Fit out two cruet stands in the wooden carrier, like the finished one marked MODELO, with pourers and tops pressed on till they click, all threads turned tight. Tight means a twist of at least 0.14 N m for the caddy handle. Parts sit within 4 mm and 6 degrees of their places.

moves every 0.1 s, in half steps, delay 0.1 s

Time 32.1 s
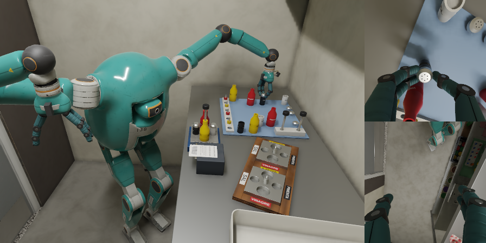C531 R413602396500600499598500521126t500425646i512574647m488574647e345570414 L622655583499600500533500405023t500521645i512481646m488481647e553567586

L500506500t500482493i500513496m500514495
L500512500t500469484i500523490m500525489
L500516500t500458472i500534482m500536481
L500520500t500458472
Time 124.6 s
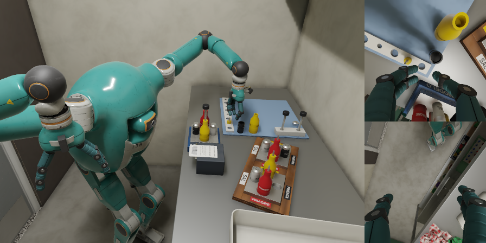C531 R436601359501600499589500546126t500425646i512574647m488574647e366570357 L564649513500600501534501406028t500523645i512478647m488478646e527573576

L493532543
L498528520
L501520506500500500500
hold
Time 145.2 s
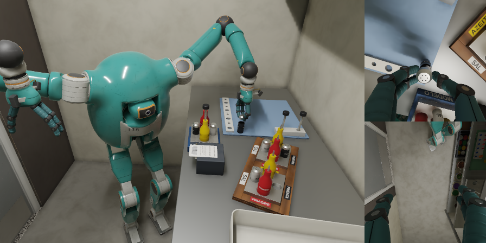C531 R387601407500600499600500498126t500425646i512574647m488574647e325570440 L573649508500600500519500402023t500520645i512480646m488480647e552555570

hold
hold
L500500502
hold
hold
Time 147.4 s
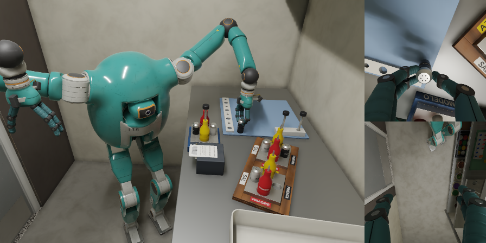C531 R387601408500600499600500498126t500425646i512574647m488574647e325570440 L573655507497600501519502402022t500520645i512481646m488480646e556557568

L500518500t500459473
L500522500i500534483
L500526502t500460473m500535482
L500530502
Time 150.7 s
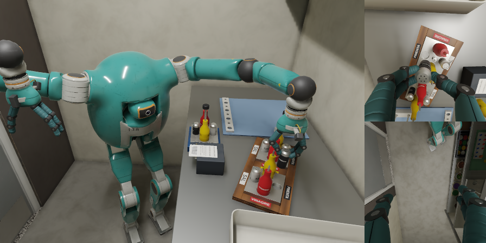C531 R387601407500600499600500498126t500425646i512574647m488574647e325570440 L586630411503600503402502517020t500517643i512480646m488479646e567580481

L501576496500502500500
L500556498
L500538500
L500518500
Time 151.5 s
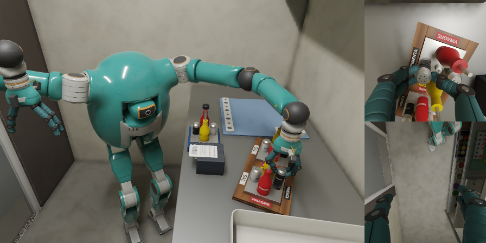C531 R387601407500600499600500498126t500425646i512574647m488574647e325569440 L587646410503600503402502520020t500517643i512480646m488479646e568589481

hold
hold
hold
L498504500498500496500
L496510500497500494500
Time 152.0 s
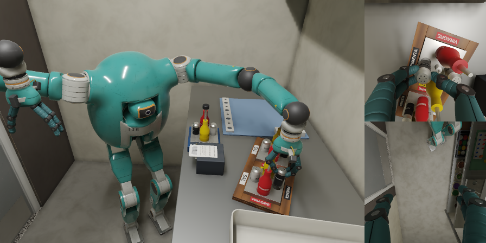C531 R387601407500600499600500498126t500425646i512574647m488574647e325569440 L587646409503600503402502520020t500517643i512480646m488479646e568589481

L496514502498500496500
L498512502498500498500
L500512500
L502512500
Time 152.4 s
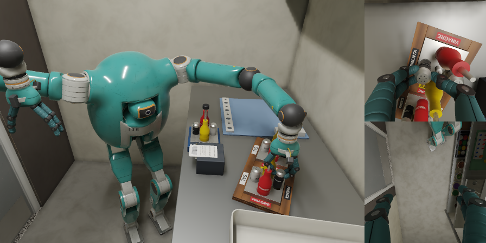C531 R387601407500600499600500498126t500425646i512574647m488574647e325569440 L586649410506600501402505520020t500517643i512480646m488479646e569590483

L500514500
L500514500
L500514500
L500512500
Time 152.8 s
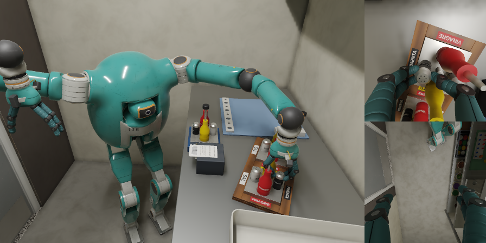C531 R387601407500600499600500498126t500425646i512574647m488574647e325569440 L586652410506600501402505520020t500517643i512480646m488479646e569591483

L500510500
L500506500
Lt500462476m500537481
hold
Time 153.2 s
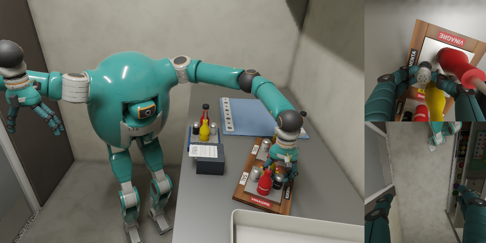C531 R387601407500600499600500498126t500425646i512574647m488574647e325569440 L586654410506600501402505520020t500517643i512480646m488479646e569592483

hold
Lt500479491i500519493m500520493
L500496500t500500499i500501500m500501500
Lt500501500i500499500m500499500
Lt500502500i500497500m500497500
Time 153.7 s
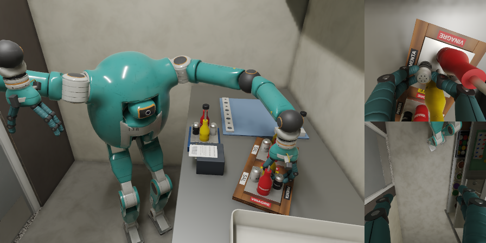C531 R387601407500600499600500498126t500425646i512574647m488574647e325569440 L586654410506600501402505520022t500519644i512480646m488479646e569592483

Lt500502500i500496500m500496500
hold
hold
L500488500t500502500i500498500
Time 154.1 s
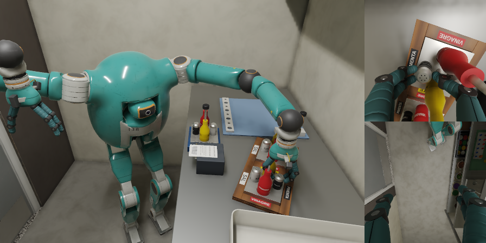C531 R387601407500600499600500498126t500425646i512574647m488574647e325569440 L586653410506600501402505520029t500522644i512476647m488475646e569592483

L500470500t500502501i500499500m500501500
L513462510500490500500t500504501i500498500m500499500
L533464526500472500500t500504501
L555470542500454500500
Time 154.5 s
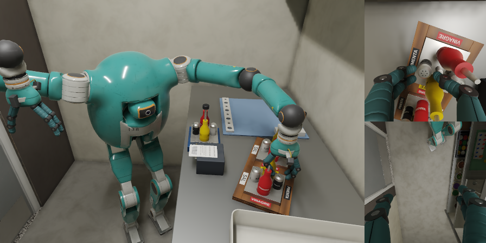C531 R387601407500600499600500498126t500425646i512574647m488574647e325569440 L587648410506600501402505517033t500524644i512474647m488474647e569590483

L573476554500442502500t500502501
L582480560498436502500
L584484562498432502500
L582484562500432502500t500501500
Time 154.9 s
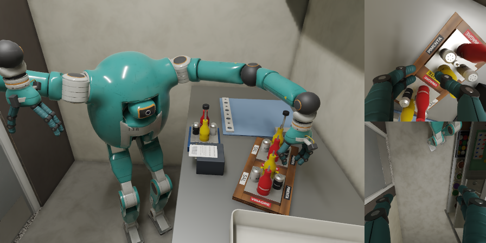C531 R387601407500600499600500498126t500425646i512574647m488574647e325569440 L601643421504600502403505477037t500527645i512473647m488473647e573587490

L580484565500434500500
L577484569498434500500
L574484576498432500500
L566484579500432500500
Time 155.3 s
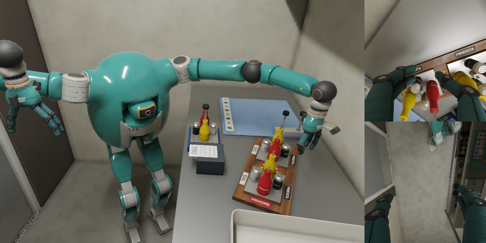C531 R387601407500600499600500498126t500425646i512574647m488574647e325569440 L619639436502600503426503433038t500528646i512473647m488473647e575586495

L561484583500434500500
L553484588500434500500
L548484593498434500500
L540484596498434500500
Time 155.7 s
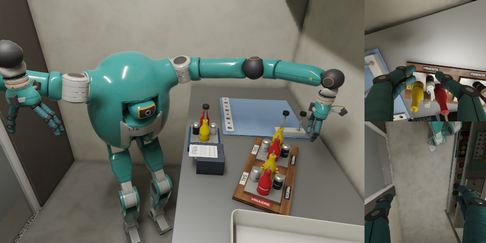C531 R387601407500600499600500498126t500425646i512574647m488574647e325569440 L632635454500600503468503405038t500528646i512473647m488473647e577584503

L532484599500432498500
L526486598500432498500
L522486598498432500500
L522486598498434500500
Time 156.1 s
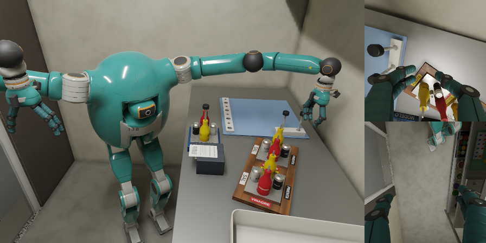C531 R387601407500600499600500498126t500425646i512574647m488574647e325569440 L639632475500600501518501402038t500528646i512473647m488473647e580582519

L520488596500434500500
L519494586500440500500
L515500575500448498500
L511508553500464498500
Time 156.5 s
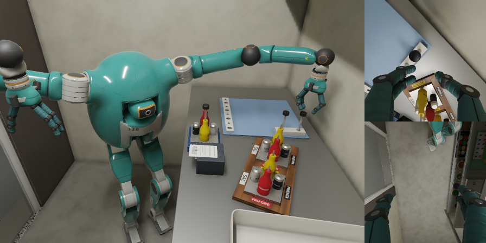C531 R387601408500600499600500498126t500425646i512574647m488574647e325569441 L643630495499600500562501422038t500528646i512473647m488473647e579580532

L506516530500480500500
L503518510
hold
hold
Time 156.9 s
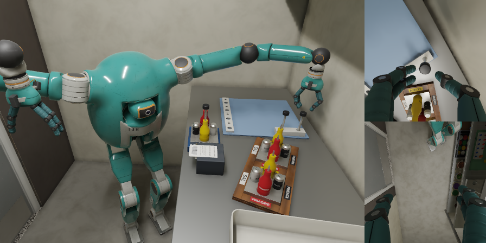C531 R387601408500600499600500497126t500425646i512574647m488574647e325569441 L645632503500600500575500434038t500528646i512473647m488473647e578579537

L500500500500500500500
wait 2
L500502498
L500512498
L500522496
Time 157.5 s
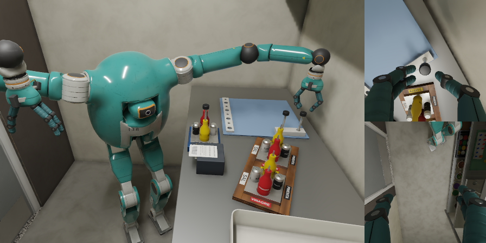C531 R387601407500600499600500498126t500425646i512574647m488574647e325569440 L645633503500600500575500434038t500528646i512473647m488473647e578580537

L500528496
L500528498
L502522500
L500514500t500496500i500505500m500504500
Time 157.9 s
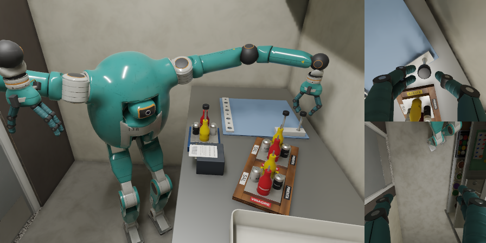C531 R387601407500600499600500498126t500425646i512574647m488574647e325569440 L645638502500600500575500434038t500528646i512473647m488473647e579581538

L500508500t500495500m500505500
L500504500t500495500i500505500m500505500
Lt500495500i500505500m500505500
L500502500t500495500i500505500m500505500
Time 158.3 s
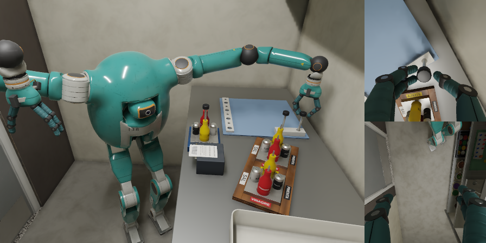C531 R387601407500600499600500498126t500425646i512574647m488574647e325569440 L645641502500600500575500434029t500524645i512478647m488477647e579581538

Lt500495500i500505500m500505500
Lt500499500i500501500m500502500
Lt500494498i500504498m500504498
Lt500489496i500509497m500508497
L500498500t500484494i500512496m500511496
L500480500
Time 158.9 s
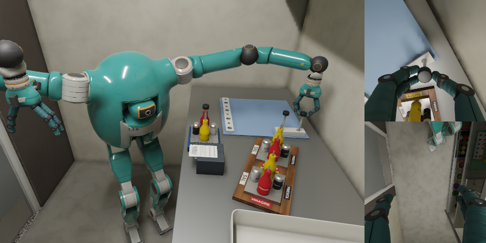C531 R387601407500600499600500498126t500425646i512574647m488574647e325569440 L645641502500600500575500434022t500520645i512481647m488481646e579582538

L500462498500498500500i500512496m500512496
L496452484500490500500e496482486
L492452465500478500500
L486456433500460500500
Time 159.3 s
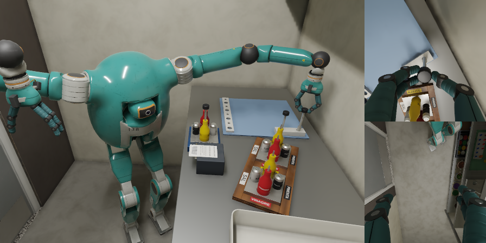C531 R387601408500600499600500498126t500425646i512574647m488574647e325570440 L644634501500600500577500437021t500519645i512482646m488482646e578579536

L481464408500444500500
L473470393500436500500
L463470392500434500500
L446468402500432500500
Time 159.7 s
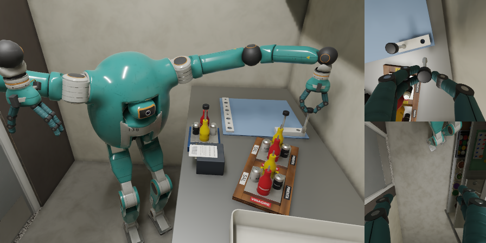C531 R387601407500600499600500498126t500425646i512574647m488574647e325570440 L641626483500600500595500469021t500519645i512482646m488482646e579578525

L427468416500432500500
L412470438498432500500
L400470458498430500500
L396476472500432502500
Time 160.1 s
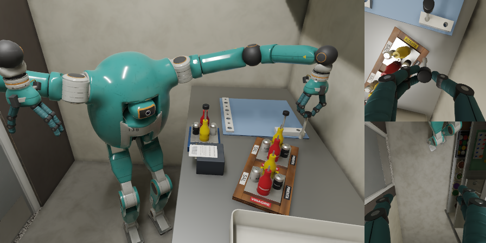C531 R387601407500600499600500498126t500425646i512574647m488574647e325570440 L626619465501600500598499518021t500519645i512482646m488482646e578576521

L399486480500436502500
L416502486498446502500
L438518491498460502500
L465528494500476502500
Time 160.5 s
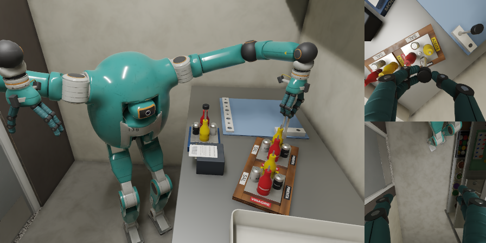C531 R387601407500600499600500498126t500425646i512574647m488574647e325570440 L605616459501600500580499560021t500519645i512482646m488482646e578574528

L488528497
L498518500
L500508500
L500502500
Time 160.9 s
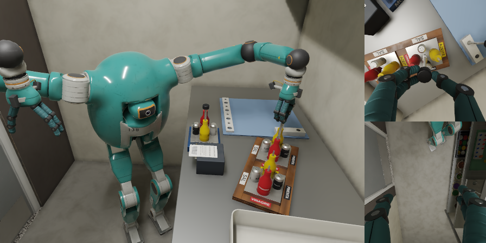C531 R387601407500600499600500498126t500425646i512574647m488574647e325570440 L601621459500600501573499568021t500519645i512482646m488482646e578575529

hold
hold
L500506502498500500500
L500510504
L499512504
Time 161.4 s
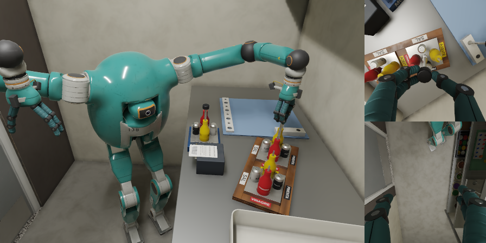C531 R387601407500600499600500498126t500425646i512574647m488574647e325570440 L600622459500600500574500568021t500519645i512482646m488482646e578575529

L498512500
L500512500
L500508500
L500506500
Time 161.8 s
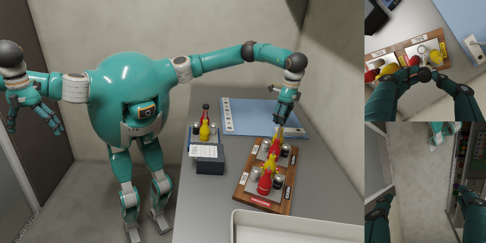C531 R387601407500600499600500498126t500425646i512574647m488574647e325570440 L600625459500600500574500568021t500519645i512482646m488482646e578575530

L500508500
L500508500
L500506500
hold
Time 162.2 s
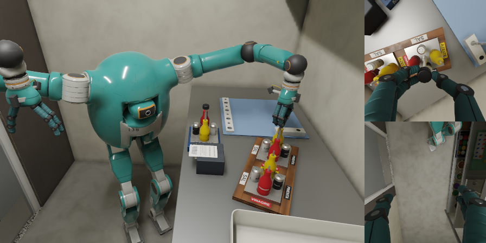C531 R387601407500600499600500498126t500425646i512574647m488574647e325570440 L600627459500600500574500568021t500519645i512482646m488482646e578576531

hold
hold
L500502500t500482492i500515495m500514495
L500506500t500481492
L500508500m500515495
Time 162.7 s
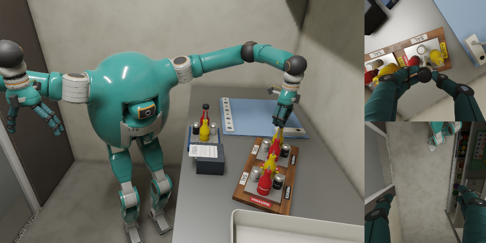C531 R387601407500600499600500498126t500425646i512574647m488574647e325570440 L600627459500600500574500568020t500519645i512482646m488482646e578576531

L500508500
L500508500500512500500
L500506500500534500500
L500504500500558500500
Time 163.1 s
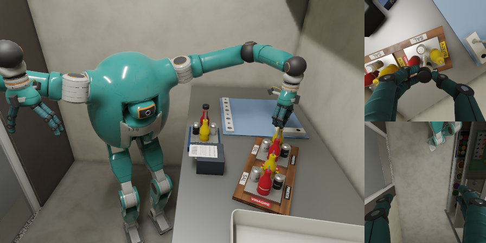C531 R387601408500600499600500498126t500425646i512574647m488574647e325570440 L600628459500600499578501563020t500519645i512482646m488482646e578576531

L500502500502578500500
L500502500502588498500
L500502498500590498500
L500502500500590500500
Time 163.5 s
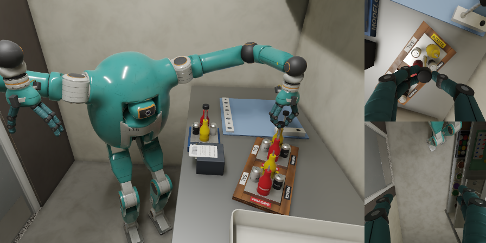C531 R387601407500600499600500498126t500425646i512574647m488574647e325570440 L600628459500600499599500511020t500519645i512482646m488482646e578577531

L500502500502590500500
L500502498502590498500
L500502500500590498500
L500502500500590498500
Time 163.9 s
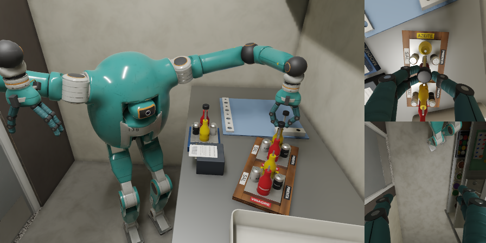C531 R387601407500600499600500498126t500425646i512574647m488574647e325570440 L600628459500600500585500447020t500519645i512482646m488482646e579578530

L500502500500590498500
L500502500502590498500
L500502500502590500500
L500500500500590500500
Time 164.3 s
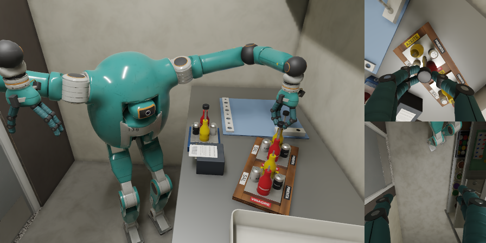C531 R387601407500600499600500498126t500425646i512574647m488574647e325570440 L600628459500600500534500406020t500519645i512482646m488482646e579578530

L500500500500590498500
L500502500500588498500
L500502500500588500500
L500502502500590500500
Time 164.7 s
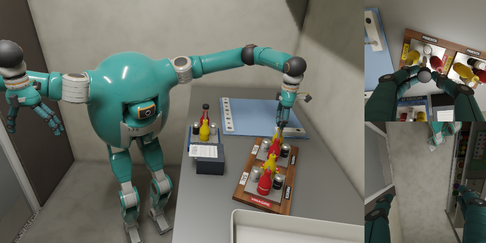C531 R387601408500600499600500498126t500425646i512574647m488574647e325570440 L600628459500600500469500405020t500519645i512482646m488482646e579579530

L500502502500590498500
L500502502500590498500
L500502502500590500500
L500502502502590500500
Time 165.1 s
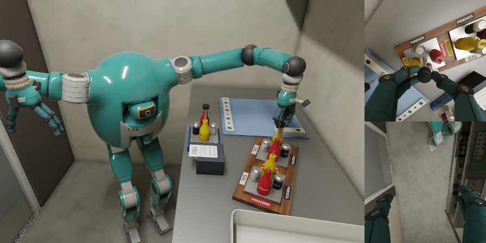C531 R387601407500600499600500498126t500425646i512574647m488574647e325570440 L600628459500600499417500445020t500519645i512482646m488482646e579580531

L500502500502590500500
L500502500500590500500
L502502502500590498500
L502502502500588498500
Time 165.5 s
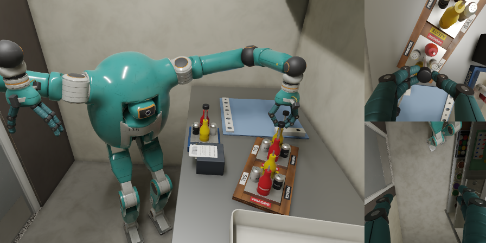C531 R387601407500600499600500498126t500425646i512574647m488574647e325570440 L600628459500600499400500508020t500519645i512482646m488482646e579580530

L502502500500584500500
L502502500500578500500
L500502500500562500500
L500502500500542498500
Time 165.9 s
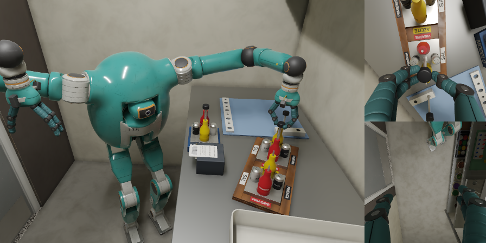C531 R387601408500600499600500498126t500425646i512574647m488574647e325570440 L600628459500600499422500563020t500519645i512482647m488482646e579581531

L502502500500524500500t500490497i500508498m500507498
L502502500500510500500t500501500i500501500m500501500
L500502500500504500500t500502500i500499500m500499500
Lt500502500i500497500m500497500
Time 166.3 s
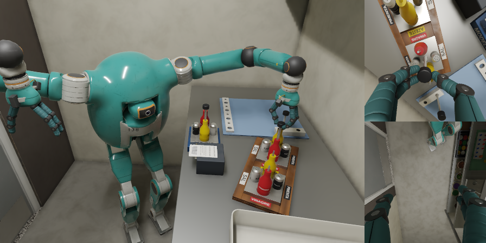C531 R387601407500600499600500498126t500425646i512574647m488574647e325570440 L600628459500600499433501574023t500521645i512481647m488481647e579581531

L500502500t500503500i500496500m500496500
Lt500504500i500495500m500495500
hold
L500500500500496500500
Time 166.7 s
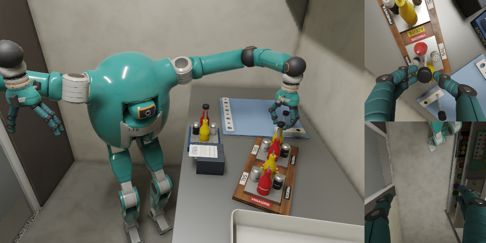C531 R387601407500600499600500498126t500425646i512574647m488574647e325570440 L600628459500600499433501575031t500525646i512477647m488477647e579581531

L500500500500478500500
L500500500500454500500
L500500498500422500500
L500500498500396502500
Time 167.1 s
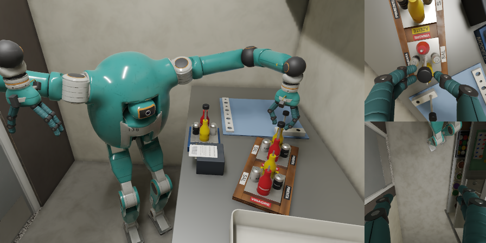C531 R387601407500600499600500498126t500425646i512574647m488574647e325570440 L600628459500600499417500556033t500526645i512475647m488475647e579581531

L500500498498384502500
L500500498498382500500
L500500498500382500500e498490498
L500500498500382502500
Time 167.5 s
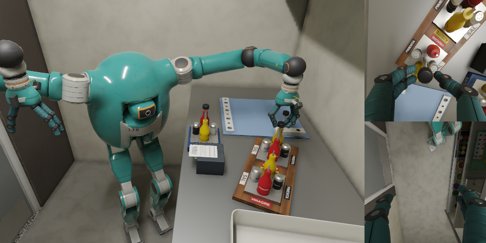C531 R387601408500600499600500498126t500425646i512574647m488574647e325570440 L600628459500600499403500475034t500526645i512475647m488475647e579581531

L500498500498380502500
L500502500500380502500
L502500500500380500500
L502500500500380500500
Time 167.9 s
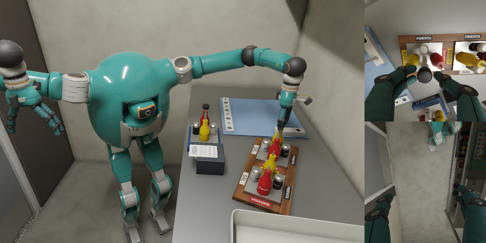C531 R387601408500600499600500498126t500425646i512574647m488574647e325570440 L600628459500600500458499409034t500526645i512475647m488475647e579580530

L500500500498380500500
L500500500498380502500
L502500502500380502500
L502500502500380502500
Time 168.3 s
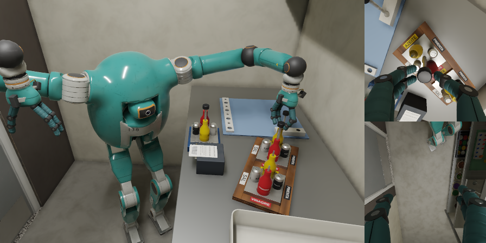C531 R387601408500600499600500498126t500425646i512574647m488574647e325570440 L600628459500600499544499410034t500526645i512475647m488475647e579580530

L500500500500382500500
L500500500498380500500e498492502
L500500500498380502500
L500500502498380502500
